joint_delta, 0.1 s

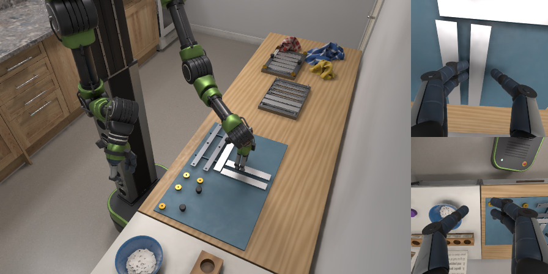R joints 17 -14 137 -34 -98 -133, 343 -365 1084, 0 0 -100, -23 97 0, 39, tips 0 -28 145, 12 27 147, -12 27 147. L joints -25 32 47 -33 -102 -56, 579 56 904, 1 0 -100, -17 99 0, 39, tips 0 29 145, 12 -27 146, -12 -27 147. Torso joints 787. Base. Camera 956 -752 1904, -42 59 -69, 82 58 0

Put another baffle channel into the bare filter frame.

Rt500500500i500499500m500500500 L500508467503520513501t500500500i500500500m500500500 B500500500
